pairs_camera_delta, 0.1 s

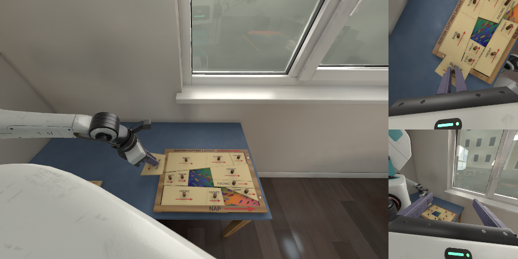R 435 107 -17, -47 -53 71, 88 -27 38, 128. L -168 132 562, 24 54 81, 58 58 -56, 12. Base. Head 26 46. Camera 586, 0 -70 -72

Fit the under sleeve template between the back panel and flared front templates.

R: position x=+0 y=+0 z=+0 | L: position x=+19 y=-2 z=+0 rotation rx=+0.0 ry=-6.6 rz=-6.8 grip=-11 | base forward=+0 left=+0 turn_left=+0.0 | head pan=-0.2 tilt=-0.1
